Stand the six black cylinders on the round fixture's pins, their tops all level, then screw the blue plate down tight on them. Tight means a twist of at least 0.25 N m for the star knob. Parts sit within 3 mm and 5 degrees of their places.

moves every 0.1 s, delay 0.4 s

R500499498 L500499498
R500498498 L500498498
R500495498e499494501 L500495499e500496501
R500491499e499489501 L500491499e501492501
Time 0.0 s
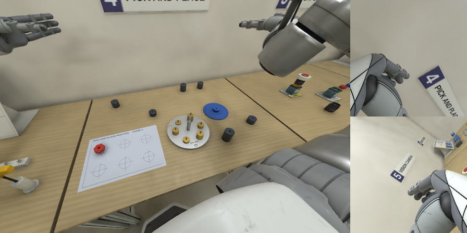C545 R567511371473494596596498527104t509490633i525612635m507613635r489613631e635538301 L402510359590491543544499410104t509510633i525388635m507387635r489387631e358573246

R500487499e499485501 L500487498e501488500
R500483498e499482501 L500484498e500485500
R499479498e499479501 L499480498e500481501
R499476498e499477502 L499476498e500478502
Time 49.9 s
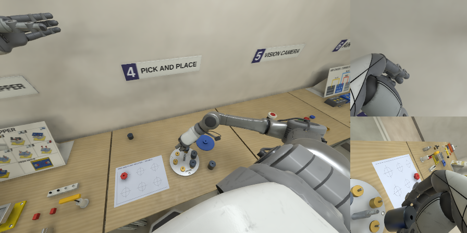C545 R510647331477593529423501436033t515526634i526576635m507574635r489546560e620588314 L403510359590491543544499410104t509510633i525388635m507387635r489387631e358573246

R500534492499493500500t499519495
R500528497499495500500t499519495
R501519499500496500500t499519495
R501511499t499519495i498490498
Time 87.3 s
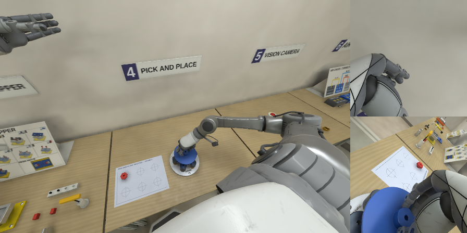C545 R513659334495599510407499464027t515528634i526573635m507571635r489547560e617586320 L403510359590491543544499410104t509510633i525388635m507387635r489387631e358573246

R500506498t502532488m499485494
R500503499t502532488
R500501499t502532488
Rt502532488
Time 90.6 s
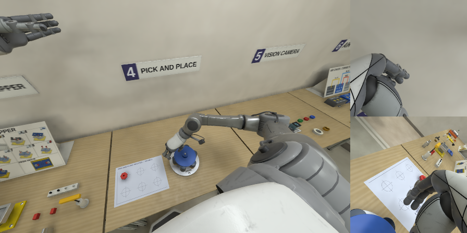C545 R491656328496600507416501446053t513517634i526585635m507586635r489543571e593599333 L403510359590491544544499410104t509510633i525388635m507387635r489387631e358573246

R446512484499488499500
R447512485499487499500
R447512484499487499500
R448512484499488500500
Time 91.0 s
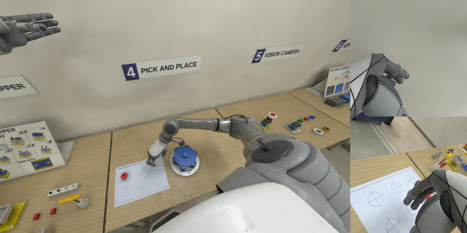C545 R469662321497600504428501431053t513517634i526585635m507586635r489543571e567608338 L403510359590491543544499410104t509510633i525388635m507387635r489387631e358573246

R451511485499488500500
R455510487500489500500
R462508488500491500500
R469507490500493500500
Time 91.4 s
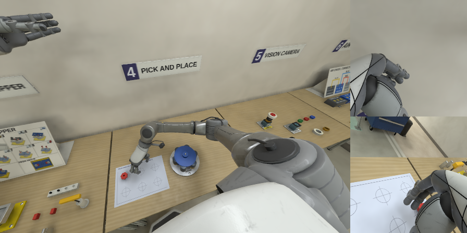C545 R444668314499600501444501417053t513517634i526585635m507586635r489543571e540612338 L403510359590491543544499410104t509510633i525388635m507387635r489387631e358573246

R478504493500495500500
R485503495500496501500
R493501497
R499500499
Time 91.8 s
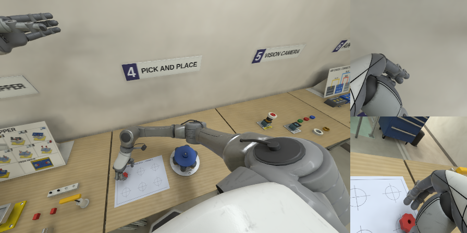C545 R428672310501600500455500411053t513517634i526585635m507586635r489543571e518611333 L403510359590491544544499410104t509510633i525388635m507387635r489387631e359573246

hold
hold
R501499499500500500500
hold
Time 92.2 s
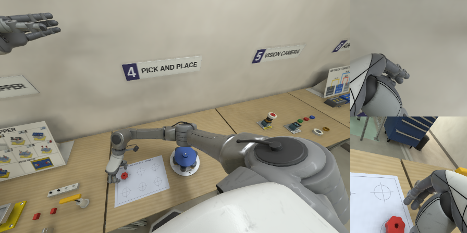C545 R422674308500600500460500408053t513517634i526585635m507586635r489543571e513611331 L403510359590491543544499410104t509510633i525388635m507387635r489387631e359573246

R501502499t500501500
R502507500t500506500i500498500m499498500
R502513500t500501500i500499500m500499500
R502518500t500502500i500499500
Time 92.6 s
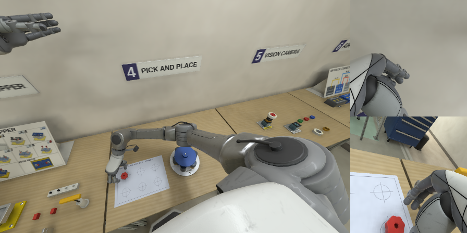C545 R422674308500600500460500409053t513517634i526585635m507586635r489543571e512611331 L403510359590491543544499410104t509510633i525388635m507387635r489387631e358573246

R502518500t500498500m500499500
R502513500
R501507499
R501502499
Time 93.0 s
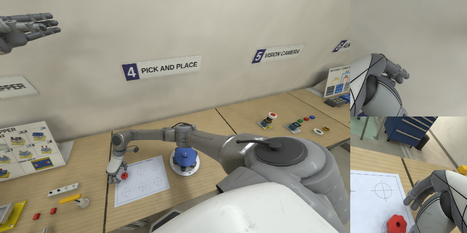C545 R422678308500600500460500409049t513519634i526584635m507585635r489543571e512613329 L403510359590491543544499410104t509510633i525388635m507387635r489387631e358573246

hold
R502499500
hold
hold
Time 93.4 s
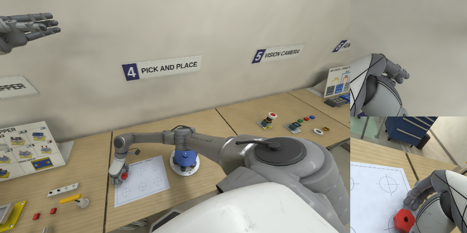C545 R422683308500600500460500408050t513518634i526584635m507584635r489543571e511614327 L403510359590491543544499410104t509510633i525388635m507387635r489387631e359573246

hold
R503499500
hold
R502499500
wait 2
